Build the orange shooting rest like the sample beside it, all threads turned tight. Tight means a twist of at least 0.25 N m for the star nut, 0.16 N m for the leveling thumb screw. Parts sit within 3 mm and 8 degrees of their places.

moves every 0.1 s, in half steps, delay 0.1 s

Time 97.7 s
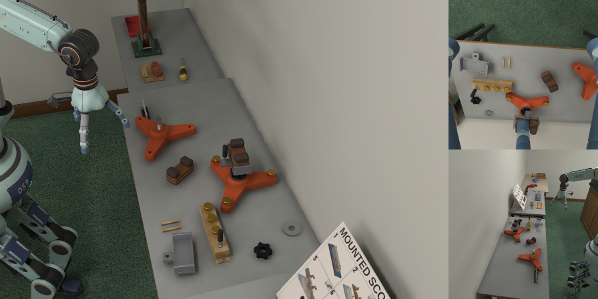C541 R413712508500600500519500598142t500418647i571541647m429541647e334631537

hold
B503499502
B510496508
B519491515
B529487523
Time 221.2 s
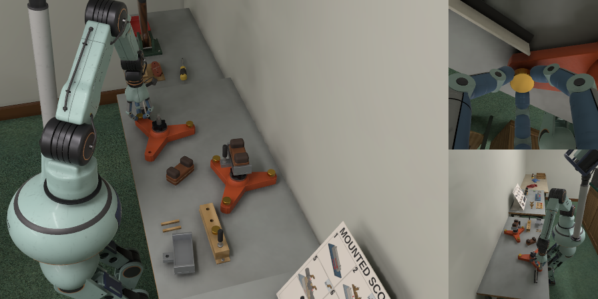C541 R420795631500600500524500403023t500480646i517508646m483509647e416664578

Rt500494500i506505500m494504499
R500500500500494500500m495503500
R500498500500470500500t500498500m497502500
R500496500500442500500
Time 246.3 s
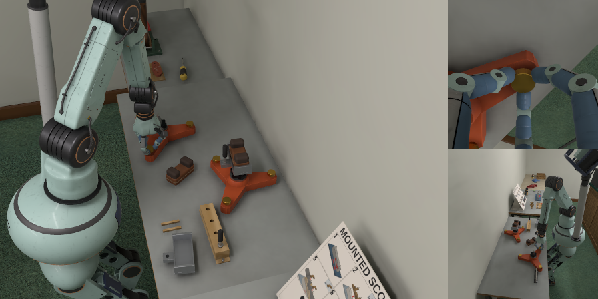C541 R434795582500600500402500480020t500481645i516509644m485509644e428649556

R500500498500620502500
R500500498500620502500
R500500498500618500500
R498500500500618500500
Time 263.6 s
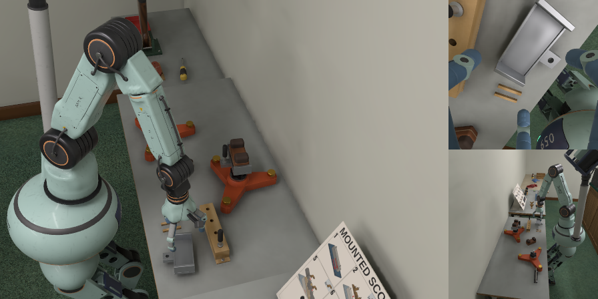C541 R469781474501600501401501483102t500441647i552530646m449530647e438640495

R496526491
R498516500498500500500
hold
hold
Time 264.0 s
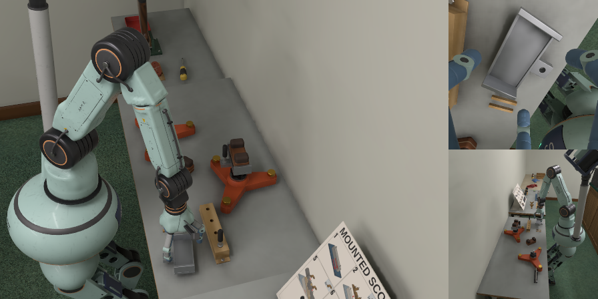C541 R468786471500600500401500488102t500441647i552530646m449530647e442643491

hold
R498512500500502500500
R498524500
R498540500500502500500
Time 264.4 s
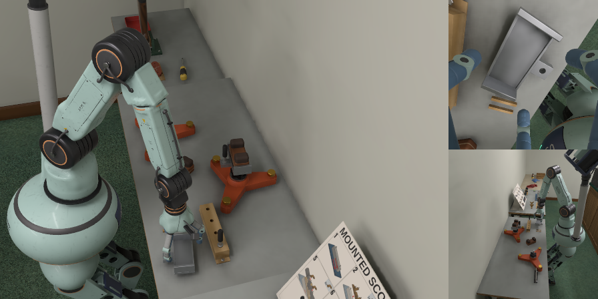C541 R468787471500600500401500488102t500441647i552530646m449530647e443644491

R500548500
R500546500
R498538500
R498530500
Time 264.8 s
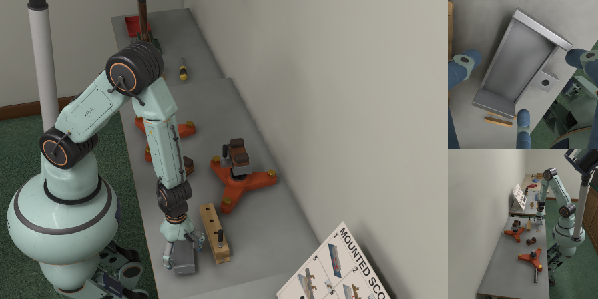C541 R468796471500600500401500489102t500441647i552530646m449530647e451650487

R500520500
R502510500
R500504500
hold
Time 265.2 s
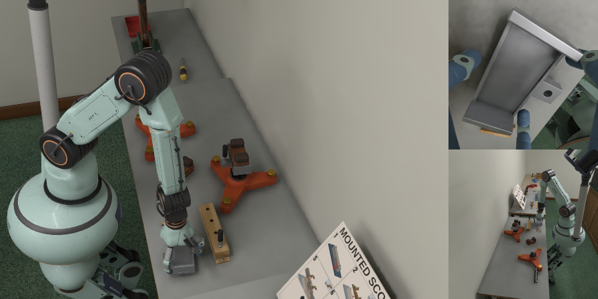C541 R468801471500600500401500489102t500441647i552530646m449530647e455654485

Rt500508500i494497501m504497500
Rt500514500i489494501m509494500
Ri489494500m509494500
Rt500506500i490494500m510494500
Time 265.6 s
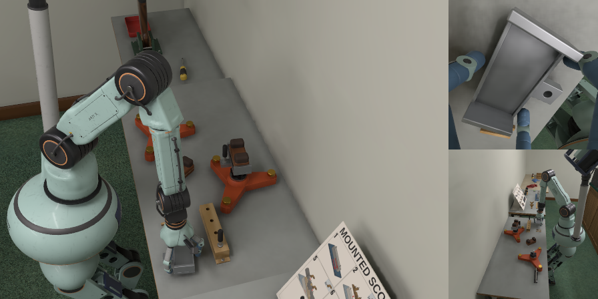C541 R467801470500600500401500489092t500448647i547527647m453528647e455654485

Rt500491500i501500500m510494500
Rm510494500
Rt500498499i500499499m502498499
Rt500514498i486491497m509494497
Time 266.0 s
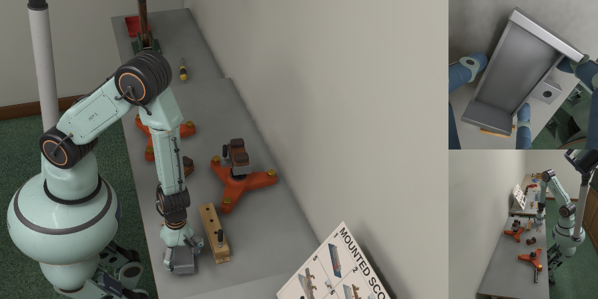C541 R467801470500600500401500489082t500445647i542525647m463522647e455654485

Rt500526496i473484493m520488493
Rt500530494i467481488m528483488
Ri477483491m523483490
Rt500535491i484481492m518479490
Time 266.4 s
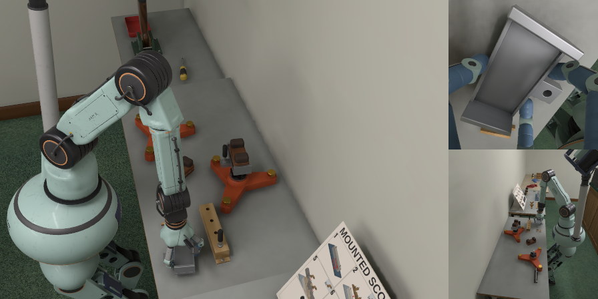C541 R467801471500600500401500489060t500451646i525521644m476521644e455654485

Rt500533491i491480494m511479493
Rt500533492i492479494m509478493
hold
R500498500i493479494m508477493
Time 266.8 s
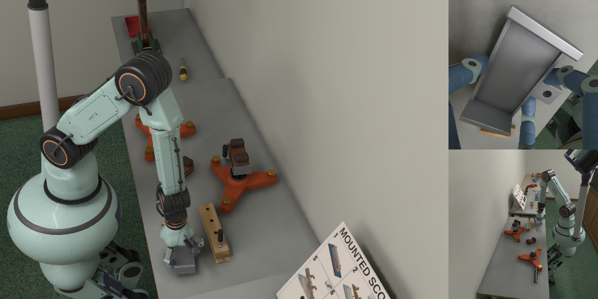C541 R468801470500600500401500489055t500450646i521520643m480520643e455654485

R500490500
R500480502i494479494m506476493
R500468502500494500500
R501456504500486500500i495479495m505476493
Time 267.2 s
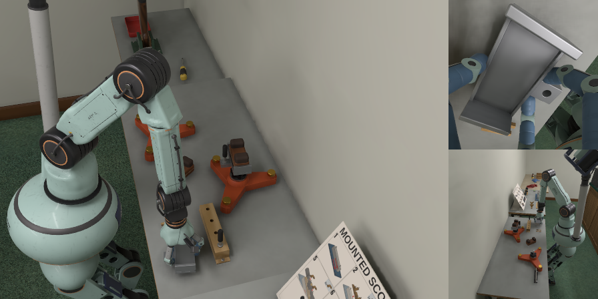C541 R468799471500600500401500489055t500450647i522519643m480519643e453652486

R503440513500468500500i496479495m505476493
R505432524500448500500t500534491i497478495m504475493
R509430535500428500500
R513432546500414500500i498478495m503475493
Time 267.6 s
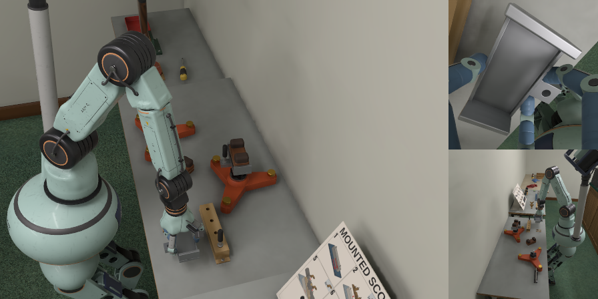C541 R468788473500600500406500466055t500449647i522519644m480518643e444644492

R513436556500406500500
R513442564500404500500i500478495m503477494
R513450568500402500500
R512456572502402500500
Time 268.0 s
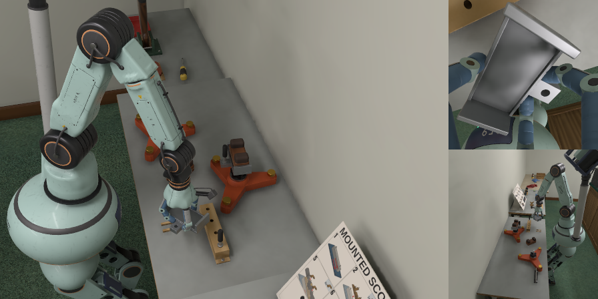C541 R471774485500600499448500414055t500448646i523517644m479517643e432636502

R511460576502404500500
R511462578502404500500
R506466579502404500500
R504468580502402500500
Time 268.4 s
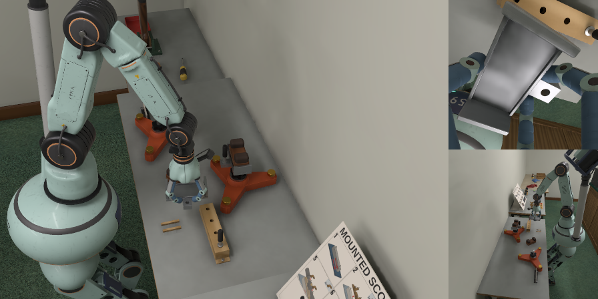C541 R473765501500600499519499402055t500448646i523517644m480517644e423632509

R501470584502402500500
R499474584502402500500
R495478583502404500500
R493478584502402500500
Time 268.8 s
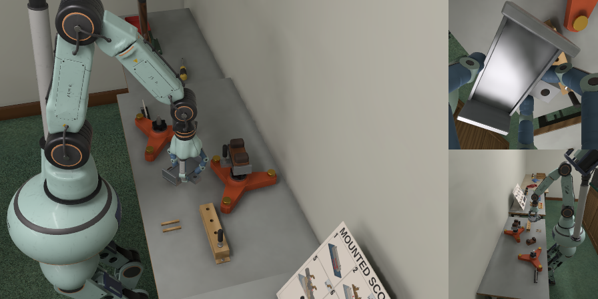C541 R473759518500600499580499440055t500448646i523517644m480517643e417631512

R489480585502402500500
R485484585502404500500
R481486584502404500500
R477486581502404500500
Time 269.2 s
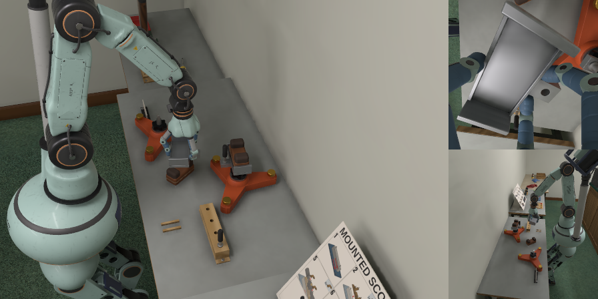C541 R471755536501600499600500509055t500448646i523517644m480517643e414630514

R475488581502402500500
R471492582502402502500i500479496
R467494581502402502500
R463494578500402500500
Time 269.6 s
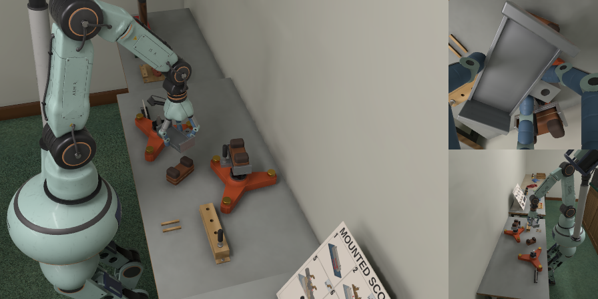C541 R465753553500600500568500573055t500448646i523517644m480517643e414630517

R460496575500402500500
R456498575502402500500
R454500572502402502500
R453500570500402502500
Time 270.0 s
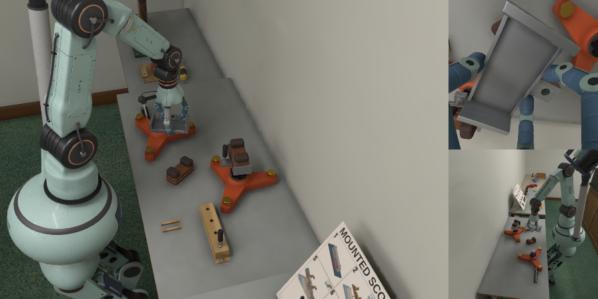C541 R457752570501600500501500600056t500448646i524517645m480517643e415631521

R449504567500402500500
R445506566502402500500
R446508564502404500500
R444512562500404500500
